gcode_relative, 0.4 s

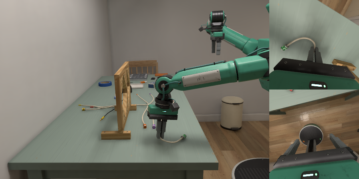R 399 -142 1090, 0 0 -100, 0 -100 0, 110. L 755 480 832, 12 8 -99, 97 22 13, 4. Base. Camera 756 1316 1243, 11 -96 -25, -99 -10 -5

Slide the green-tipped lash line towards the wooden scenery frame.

T2 G91 G1 X13.1 Y50.8 Z-12.9 A1.6 B-1.2 C-0.1 S0.4
